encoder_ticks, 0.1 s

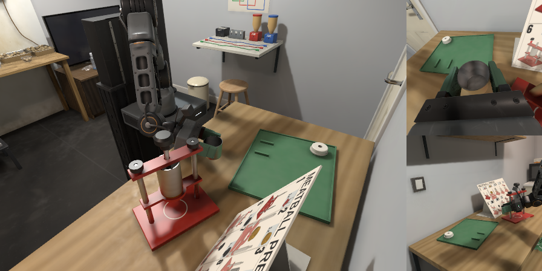R joints 44 26 123 -80 -66 -149, 494 -180 131, 87 41 -27, 43 -90 0, 55. Torso joints 476. Base. Camera 811 -605 545, -52 62 -58, 78 62 -4
2544,2348,3449,1139,1301,355,55,476,0,0,2048

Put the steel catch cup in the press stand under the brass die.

2623,2304,3510,1146,1298,337,45,476,0,0,2048
